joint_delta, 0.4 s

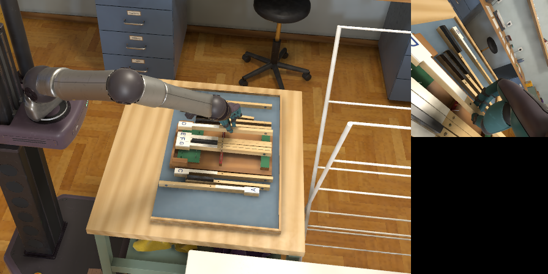R joints 23 68 45 80 -2 26 -102, 648 160 90, 34 1 -94, -1 100 1, 8, tips 15 35 124, 23 58 126, 6 58 125, -10 42 56, -22 42 51. Torso joints 723. Base. Camera 685 -1218 1456, -6 69 -72, 99 11 2

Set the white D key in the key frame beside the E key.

R504519507493496503484492t502517494i499491497m500492496r500500500l500500500
